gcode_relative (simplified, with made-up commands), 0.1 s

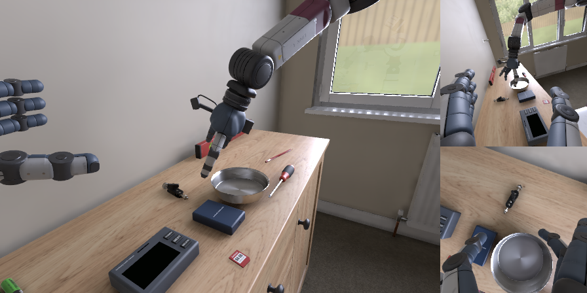R 561 -216 101, 37 18 -91, 44 -90 0, 92, tips 0 -58 146, 23 103 129, 0 51 147, -23 102 129. L 549 102 261, -14 -99 -7, -94 15 -29, 126, tips 0 76 145, 23 -74 147, 0 -74 147, -23 -74 147. Camera 261 209 326, 50 -79 -34, -85 -53 -2

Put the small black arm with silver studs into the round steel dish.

T1 G91 G1 X6.5 Y4.8 Z-2.3 A-0.2 B-0.1 C-4.1 S75.4
T1 M100 (thumb) 0.0 2.6 0.5
T1 M100 (middle) 0.0 -3.3 0.4
